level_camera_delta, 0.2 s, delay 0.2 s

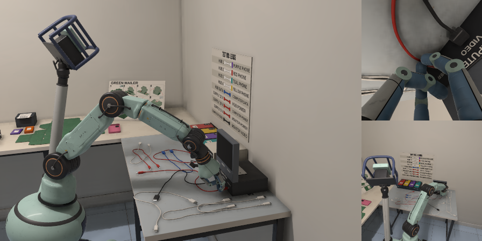R 142 684 1224, 40 91 11, 88 -42 23, 13, tips 0 28 101, 8 3 146, -7 3 145. Base. Camera 710, -1 30 95, 100 2 0

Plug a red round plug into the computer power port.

R509500502500500500496t500500501i496499498m503499499 B500500500
